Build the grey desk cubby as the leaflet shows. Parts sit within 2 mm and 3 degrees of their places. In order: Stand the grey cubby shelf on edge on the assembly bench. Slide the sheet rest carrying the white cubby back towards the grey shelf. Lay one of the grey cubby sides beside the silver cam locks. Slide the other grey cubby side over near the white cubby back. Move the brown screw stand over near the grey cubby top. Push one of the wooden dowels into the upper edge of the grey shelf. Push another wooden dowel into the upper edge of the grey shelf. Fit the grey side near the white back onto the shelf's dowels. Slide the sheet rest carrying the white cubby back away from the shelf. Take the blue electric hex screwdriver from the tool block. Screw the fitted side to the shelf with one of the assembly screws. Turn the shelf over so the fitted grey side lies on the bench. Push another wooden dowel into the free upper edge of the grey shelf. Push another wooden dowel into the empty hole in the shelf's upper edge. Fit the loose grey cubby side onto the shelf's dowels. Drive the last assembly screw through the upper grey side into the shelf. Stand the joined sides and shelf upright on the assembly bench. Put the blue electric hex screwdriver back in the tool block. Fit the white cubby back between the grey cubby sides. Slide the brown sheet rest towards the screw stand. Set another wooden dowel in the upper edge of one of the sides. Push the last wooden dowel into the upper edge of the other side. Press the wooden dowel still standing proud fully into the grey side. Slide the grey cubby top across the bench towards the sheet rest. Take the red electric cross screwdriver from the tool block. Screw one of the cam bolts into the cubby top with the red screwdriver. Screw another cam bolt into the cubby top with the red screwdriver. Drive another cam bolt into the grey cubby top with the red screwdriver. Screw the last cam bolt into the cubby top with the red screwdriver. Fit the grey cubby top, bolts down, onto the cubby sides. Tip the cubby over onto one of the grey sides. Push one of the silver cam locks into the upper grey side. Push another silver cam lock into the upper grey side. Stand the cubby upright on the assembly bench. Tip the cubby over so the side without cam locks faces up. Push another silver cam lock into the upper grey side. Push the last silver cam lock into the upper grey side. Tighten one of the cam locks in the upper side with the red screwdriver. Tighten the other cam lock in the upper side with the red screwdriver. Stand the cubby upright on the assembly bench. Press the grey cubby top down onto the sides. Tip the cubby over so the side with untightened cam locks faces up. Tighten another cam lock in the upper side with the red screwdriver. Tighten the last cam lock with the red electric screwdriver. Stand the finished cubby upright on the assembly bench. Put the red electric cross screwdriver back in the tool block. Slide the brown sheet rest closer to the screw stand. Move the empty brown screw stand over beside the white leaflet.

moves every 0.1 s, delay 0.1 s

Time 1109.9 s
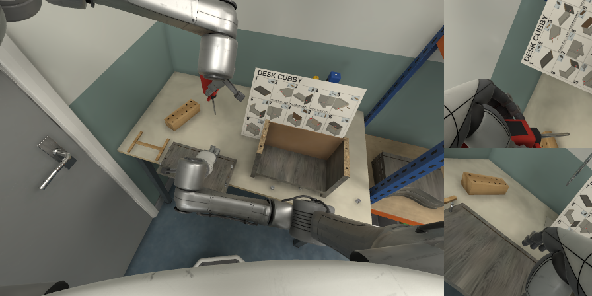C556 R483674337499600498528502596104t507475627i525626628m507632624r489634618e559637284 L493610380460588524452502412036t514476634i524423636m506425635r489427632e430519326 E495556

Rm500485508 Lt508450477
Lt508450477
Lt508450477
Lt508450477 B500501500
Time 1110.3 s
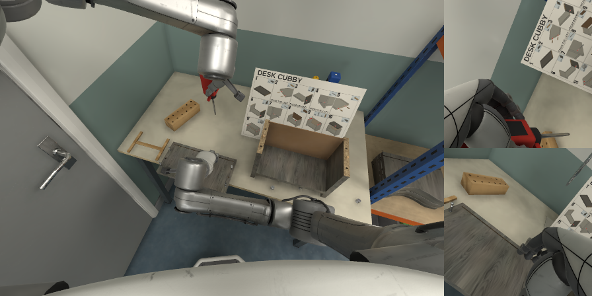C556 R483674337499600498528502596104t509490633i525613635m506614635r489614631e559637284 L493610380460588524452502412036t514476634i524423636m506425635r489427632e430519326 E495556

Lt508450477 B498510500
Lt508450477 B495525499
Lt508450477r500509497 B492540498
Lt508450477 B491551498
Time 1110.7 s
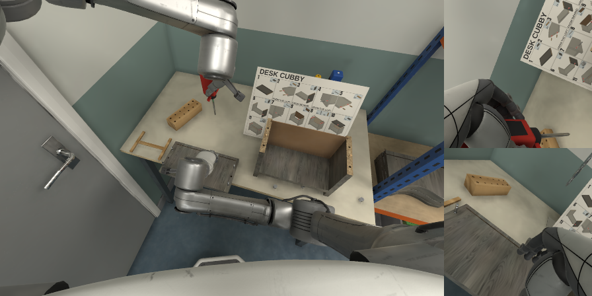C556 R482674337499600498528502596104t509490633i525613635m506613635r489614631e557637283 L492610380459588524452501412036t514476634i524423636m506425635r489427632e428519326 E495556

L493497497t508450477 B490556498
Lt508450477r500508497 B490554498
Lt508450477 B491546498
Lt508450477 B494533498
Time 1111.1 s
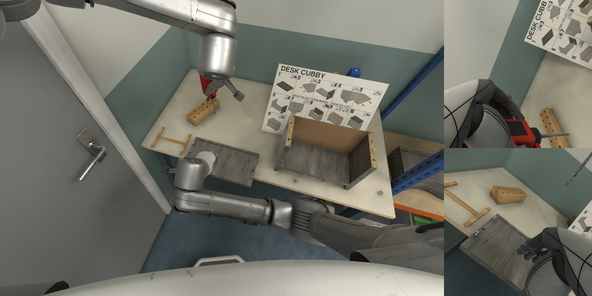C556 R484674338500600498528502596104t509490633i525613635m506613635r489614631e563637285 L494610380460589524452502412036t514476634i524424636m506425635r489427631e434519327 E495556

Lt508450477r501507498 B497516499
Lt508450477
Lt508450477
Lt508450477
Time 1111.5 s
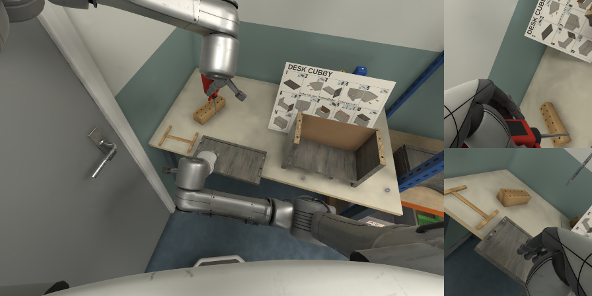C556 R484674338500600498528502596104t509490633i525613635m507613635r489614631e560637284 L494610381460588524452502412036t514476634i524423636m506425635r489427631e431519327 E495556

Lt508450477
Lt508450477
Lt508450477
Lt508450477
